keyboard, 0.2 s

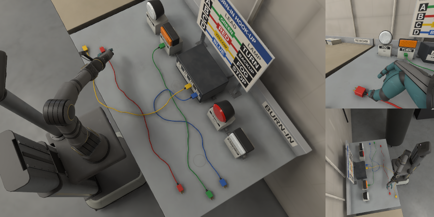R -295 1182 693, -31 72 62, 89 -1 46, 24, tips 13 14 105, 13 65 106, 5 37 63. Base. Camera 1255, 0 95 32, 100 0 0

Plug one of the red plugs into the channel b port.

> a4 f6 w5 x1
